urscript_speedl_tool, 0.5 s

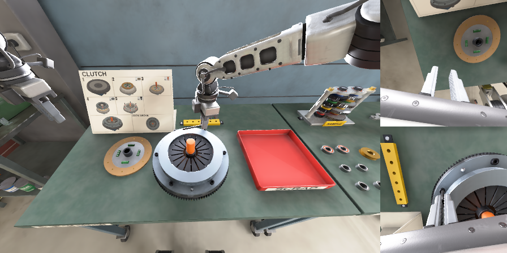R 54 349 358, 0 100 0, 25 0 -97, 5. L -419 258 298, 0 100 0, 94 0 -34, 24. Base. Head 0 45. Camera 491, 0 71 71, 100 0 0

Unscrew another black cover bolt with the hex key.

speedl(in_tool([0.002, 0.006, 0.005, 0.01, 0.00, -1.29]), a=5) # right
rq_move(254) # right
speedl(in_tool([0.000, 0.000, 0.000, 0.00, 0.00, 0.00]), a=5) # left
rq_move(200) # left
set_base([0.000, 0.000, 0.000])
set_head([0.00, 0.00])
